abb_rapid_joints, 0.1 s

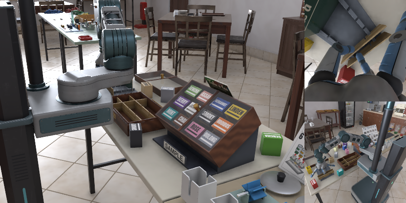R joints -11 -67 62 61 1 57 -102, 328 529 59, 1 0 -100, -100 0 -1, 13, tips 0 -15 158, 129 0 133, 0 16 158, -126 0 136. Torso joints 586. Base. Camera -165 -1065 594, 40 84 -37, 90 -43 1
MoveAbsJ [-11.0,-67.4,62.2,61.1,0.6,56.6,-102.2], vmax, fine, tool0;
g_MoveTo 12.5;
Set_thumb [0.0,-15.5,157.6];
Set_index [129.0,0.0,133.1];
Set_middle [0.0,16.0,157.6];
Set_ring [-125.6,0.0,136.0];
Set_torso [586.3];
Set_base [0.0,0.0,0.0];

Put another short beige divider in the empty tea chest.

MoveAbsJ [-11.1,-67.2,63.3,61.2,0.6,55.3,-102.3], vmax, fine, tool0;
g_MoveTo 12.4;
Set_thumb [0.0,-15.1,157.0];
Set_index [128.8,0.0,133.4];
Set_ring [-126.6,0.0,135.2];
